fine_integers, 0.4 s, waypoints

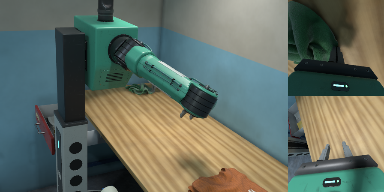R 397 -256 1007, -1 64 -77, 94 -26 -22, 42. L 665 545 815, -7 6 -100, 74 -67 -9, 3. Base. Camera -517 -1455 1696, 45 81 -37, 89 -46 6
39668,-25564,100669,-20668,-14520,-5152,4231,66456,54520,81477,-27979,-12364,560,283,0,0,0

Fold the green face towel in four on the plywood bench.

39718,-25443,100684,-20680,-14535,-5154,4232,65739,54869,83735,-28443,-11876,493,48,14,5,1
